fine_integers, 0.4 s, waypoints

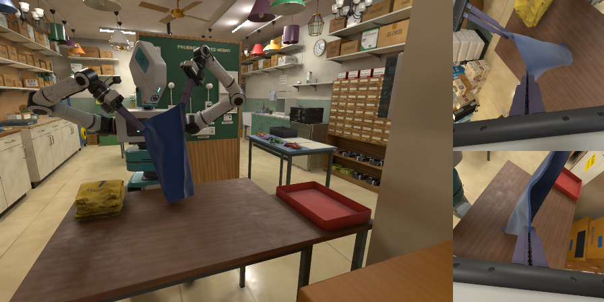R 417 19 1177, -5 67 -74, 88 39 29, 3. L 368 198 1280, 39 -35 -85, -74 43 -52, 3. Base. Camera 1381 194 1306, -95 18 -24, 19 98 0
41734,1912,117707,-13025,-22503,-8270,301,36782,19795,128023,-13936,24961,-7647,264,0,0,0

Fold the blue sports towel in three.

42506,1382,120268,-14428,-23220,-9027,174,37905,20459,128157,-15666,23146,-7460,328,0,-4,3
